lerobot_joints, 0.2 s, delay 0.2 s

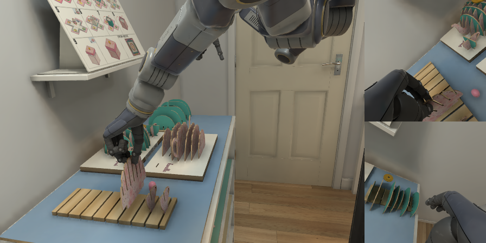R joints 50 70 -51 98 51 -97 27, 540 -269 316, 0 0 -100, 100 0 0, 96, tips 15 -12 123, 21 106 124, 4 106 125, -13 107 122, -28 104 102. L joints 91 102 -117 118 55 -39 62, 390 384 152, -6 -3 -100, -96 -26 6, 0, tips 16 -41 124, 21 -55 124, 5 -53 122, -10 -40 66, -21 -39 60. Torso joints 691. Base. Camera -56 787 436, 56 -77 -32, -82 -57 -6
{"right_j1.pos": 49.7, "right_j2.pos": 70.5, "right_j3.pos": -51.4, "right_j4.pos": 98.4, "right_j5.pos": 51.3, "right_j6.pos": -97.0, "right_j7.pos": 26.9, "right_grip.pos": 100, "right_thumb_x.pos": 14.9, "right_thumb_y.pos": -12.0, "right_thumb_z.pos": 123.1, "right_index_x.pos": 21.1, "right_index_y.pos": 105.6, "right_index_z.pos": 124.2, "right_middle_x.pos": 3.9, "right_middle_y.pos": 106.3, "right_middle_z.pos": 125.3, "right_ring_x.pos": -12.6, "right_ring_y.pos": 106.7, "right_ring_z.pos": 121.6, "right_little_x.pos": -28.2, "right_little_y.pos": 104.4, "right_little_z.pos": 102.2, "left_j1.pos": 91.4, "left_j2.pos": 101.6, "left_j3.pos": -116.6, "left_j4.pos": 118.1, "left_j5.pos": 54.9, "left_j6.pos": -38.8, "left_j7.pos": 61.6, "left_grip.pos": 0, "left_thumb_x.pos": 15.6, "left_thumb_y.pos": -41.1, "left_thumb_z.pos": 124.0, "left_index_x.pos": 20.7, "left_index_y.pos": -55.1, "left_index_z.pos": 124.2, "left_middle_x.pos": 4.8, "left_middle_y.pos": -53.1, "left_middle_z.pos": 121.9, "left_ring_x.pos": -9.7, "left_ring_y.pos": -40.1, "left_ring_z.pos": 66.1, "left_little_x.pos": -20.8, "left_little_y.pos": -39.0, "left_little_z.pos": 59.7, "t1.pos": 691.3, "forward.pos": 0.0, "left.pos": 0.0, "turn_left.pos": 0.0}

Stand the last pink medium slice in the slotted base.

{"right_j1.pos": 49.7, "right_j2.pos": 70.5, "right_j3.pos": -51.4, "right_j4.pos": 98.4, "right_j5.pos": 51.3, "right_j6.pos": -97.0, "right_j7.pos": 26.9, "right_grip.pos": 100, "right_thumb_x.pos": 14.9, "right_thumb_y.pos": -12.0, "right_thumb_z.pos": 123.1, "right_index_x.pos": 21.1, "right_index_y.pos": 105.6, "right_index_z.pos": 124.3, "right_middle_x.pos": 3.9, "right_middle_y.pos": 106.3, "right_middle_z.pos": 125.3, "right_ring_x.pos": -12.6, "right_ring_y.pos": 106.7, "right_ring_z.pos": 121.6, "right_little_x.pos": -28.2, "right_little_y.pos": 104.3, "right_little_z.pos": 102.2, "left_j1.pos": 86.5, "left_j2.pos": 98.8, "left_j3.pos": -114.5, "left_j4.pos": 119.9, "left_j5.pos": 51.5, "left_j6.pos": -45.2, "left_j7.pos": 67.3, "left_grip.pos": 0, "left_thumb_x.pos": 17.1, "left_thumb_y.pos": -55.0, "left_thumb_z.pos": 118.5, "left_index_x.pos": 20.7, "left_index_y.pos": -49.0, "left_index_z.pos": 121.8, "left_middle_x.pos": 4.9, "left_middle_y.pos": -47.8, "left_middle_z.pos": 119.1, "left_ring_x.pos": -9.8, "left_ring_y.pos": -40.3, "left_ring_z.pos": 66.1, "left_little_x.pos": -20.5, "left_little_y.pos": -39.0, "left_little_z.pos": 59.8, "t1.pos": 691.3, "forward.pos": 0.0, "left.pos": 0.0, "turn_left.pos": 0.0}
